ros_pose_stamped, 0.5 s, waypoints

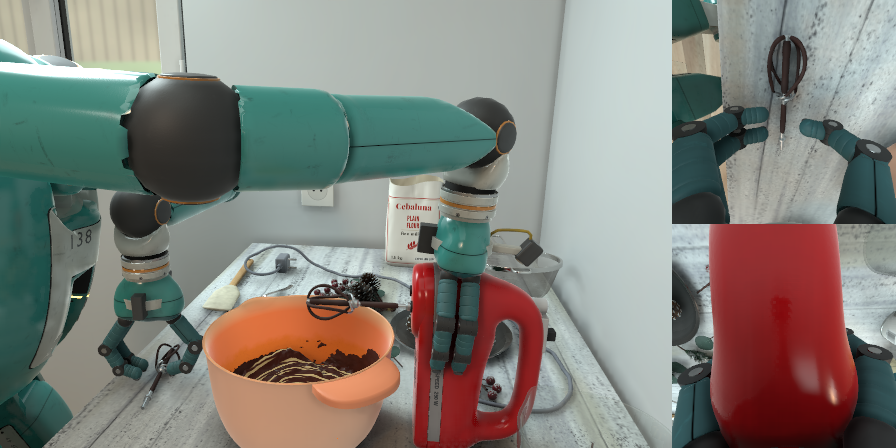R 592 -244 907, -8 2 -100, -27 -96 1, 70, tips 0 -43 146, 12 43 147, -12 46 147. L 238 -87 799, 0 0 -100, 99 -17 0, 30, tips 0 24 130, 12 -23 131, -12 -23 131. Base. Camera 388 -770 1195, 14 95 -27, 99 -15 0
right_pose: {position: {x: 0.5924, y: -0.2435, z: 0.9065}, orientation: {x: -0.990, y: 0.136, z: 0.043, w: 0.003}}
right_gripper: {position: 0.0704}
right_thumb: {thumb_x: 0.0000, thumb_y: -0.0434, thumb_z: 0.1458}
right_index: {index_x: 0.0115, index_y: 0.0427, index_z: 0.1469}
right_middle: {middle_x: -0.0115, middle_y: 0.0456, middle_z: 0.1467}
left_pose: {position: {x: 0.2379, y: -0.0867, z: 0.7986}, orientation: {x: 0.763, y: 0.646, z: -0.002, w: 0.001}}
left_gripper: {position: 0.0302}
left_thumb: {thumb_x: 0.0000, thumb_y: 0.0242, thumb_z: 0.1297}
left_index: {index_x: 0.0115, index_y: -0.0229, index_z: 0.1313}
left_middle: {middle_x: -0.0115, middle_y: -0.0233, middle_z: 0.1310}
base: {forward: 0.0000, left: 0.0000, turn_left: 0.000}

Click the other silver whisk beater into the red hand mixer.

right_pose: {position: {x: 0.5928, y: -0.2441, z: 0.9016}, orientation: {x: -0.990, y: 0.135, z: 0.048, w: 0.004}}
right_gripper: {position: 0.0555}
right_thumb: {thumb_x: 0.0000, thumb_y: -0.0008, thumb_z: 0.1314}
right_index: {index_x: 0.0115, index_y: 0.0085, index_z: 0.1385}
right_middle: {middle_x: -0.0115, middle_y: 0.0102, middle_z: 0.1394}
left_pose: {position: {x: 0.2386, y: -0.0875, z: 0.7774}, orientation: {x: 0.763, y: 0.646, z: -0.003, w: 0.002}}
left_gripper: {position: 0.0306}
left_thumb: {thumb_x: 0.0000, thumb_y: 0.0241, thumb_z: 0.1297}
left_index: {index_x: 0.0115, index_y: -0.0229, index_z: 0.1312}
left_middle: {middle_x: -0.0115, middle_y: -0.0234, middle_z: 0.1309}
base: {forward: -0.0001, left: -0.0001, turn_left: 0.000}
